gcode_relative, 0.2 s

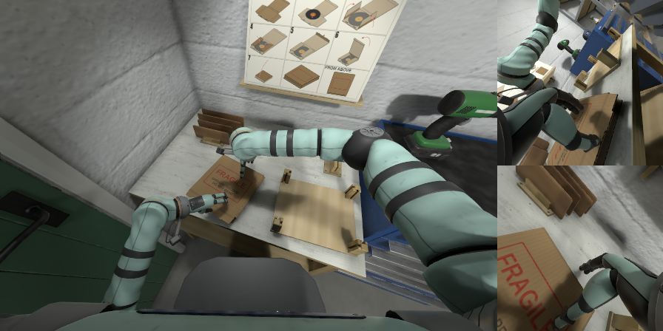R 496 19 62, -21 10 -97, 92 -30 -23, 81, tips 13 -11 103, 18 86 105, 3 89 106. L 341 114 51, 31 -31 -90, -37 83 -41, 50, tips 13 -8 104, 18 -70 105, 4 -71 105. Base. Head 1 49. Camera 109 2 593, 60 1 -80, 2 -100 0

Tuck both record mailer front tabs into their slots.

T1 G91 G1 X1.2 Y2.8 Z-27.6 A0.3 B3.5 C-0.9 S80.6
T2 G91 G1 X-0.1 Y0.5 Z0.0 A0.0 B0.0 C0.0 S50.3
T2 M100 (thumb) -1.1 0.8 1.0
